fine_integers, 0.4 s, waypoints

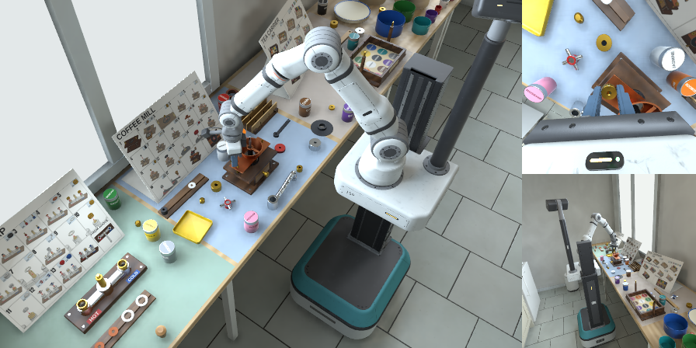R 309 -438 145, 0 0 -100, -70 -71 0, 26. Base. Camera 1116 265 1410, -50 -36 -78, -59 81 0
30871,-43843,14513,29045,-11928,-17,2564,0,0,0

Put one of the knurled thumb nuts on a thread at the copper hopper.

30206,-43135,14293,29043,-11932,-12,1937,-2,0,0
